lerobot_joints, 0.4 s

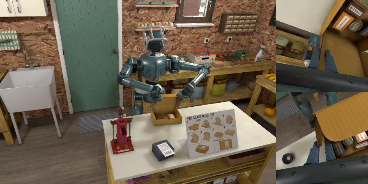R joints 93 23 -98 82 -59 95 -112, 415 -72 179, -49 9 -87, 17 99 0, 16. L joints 102 38 -110 92 126 -91 -117, 402 165 180, -48 -12 -87, 26 -97 -1, 15. Torso joints 461. Base. Camera 1770 -471 1090, -85 16 -50, 17 98 3
{"right_j1.pos": 93.3, "right_j2.pos": 23.4, "right_j3.pos": -97.7, "right_j4.pos": 82.1, "right_j5.pos": -58.5, "right_j6.pos": 95.2, "right_j7.pos": -112.2, "right_grip.pos": 15, "left_j1.pos": 102.4, "left_j2.pos": 38.0, "left_j3.pos": -110.3, "left_j4.pos": 91.7, "left_j5.pos": 126.3, "left_j6.pos": -90.9, "left_j7.pos": -116.9, "left_grip.pos": 13, "t1.pos": 460.6, "forward.pos": 0.0, "left.pos": 0.0, "turn_left.pos": 0.0}

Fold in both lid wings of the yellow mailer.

{"right_j1.pos": 96.3, "right_j2.pos": 34.0, "right_j3.pos": -99.4, "right_j4.pos": 96.2, "right_j5.pos": -61.6, "right_j6.pos": 76.3, "right_j7.pos": -75.6, "right_grip.pos": 31, "left_j1.pos": 107.5, "left_j2.pos": 48.1, "left_j3.pos": -113.9, "left_j4.pos": 103.1, "left_j5.pos": 123.8, "left_j6.pos": -73.1, "left_j7.pos": -82.2, "left_grip.pos": 30, "t1.pos": 461.7, "forward.pos": 0.1, "left.pos": 0.0, "turn_left.pos": 0.0}
